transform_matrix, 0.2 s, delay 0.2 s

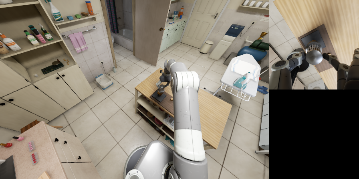R 679 342 200, 2 -1 -100, 80 -60 2, 55, tips 0 -40 176, 30 125 157, 0 38 178, -30 124 157. Base. Camera 0 202 940, 49 37 -78, 60 -80 0
matrix: 0.602 0.798 0.018 0.679 0.798 -0.602 -0.010 0.342 0.003 0.020 -1.000 0.200; gripper: 0.055; thumb: 0.000 -0.040 0.176; index: 0.030 0.125 0.157; middle: 0.000 0.038 0.178; ring: -0.030 0.124 0.157
base: 0.000 0.000 0.000

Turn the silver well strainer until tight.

matrix: -0.208 0.978 0.016 0.679 0.978 0.208 0.000 0.342 -0.004 0.016 -1.000 0.200; ring: -0.030 0.124 0.158
